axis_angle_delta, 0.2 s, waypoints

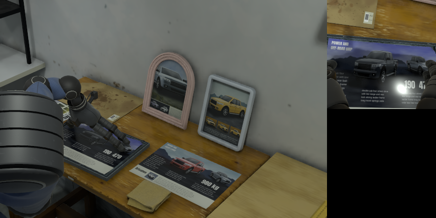R 982 -328 -5, 29 -30 -91, -64 -76 4, 152, tips 0 -119 157, 15 118 161, -15 118 160. Camera -600 -374 1064, 85 -10 -52, -11 -99 1

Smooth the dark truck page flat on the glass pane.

position: 0.0 0.0 -0.2; rotation: -0.62 0.76 0.20 0.6; thumb: 0.0 0.2 0.2; index: 0.0 0.1 0.0; middle: 0.0 0.0 0.0
